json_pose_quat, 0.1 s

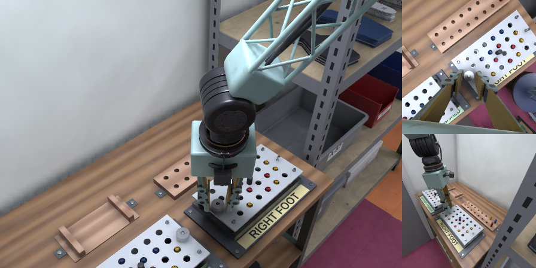R 626 585 936, 14 -10 -99, -56 -83 0, 37. Base. Camera 153 949 1688, 61 -41 -68, -54 -84 1
{"arm": {"position": [0.626, 0.585, 0.936], "rotation": [0.026, 0.953, -0.292, 0.082], "gripper": 0.037}, "base": [0.000, 0.000, 0.000]}

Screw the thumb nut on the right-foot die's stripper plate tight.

{"arm": {"position": [0.626, 0.584, 0.936], "rotation": [0.017, 0.959, -0.275, 0.064]}}
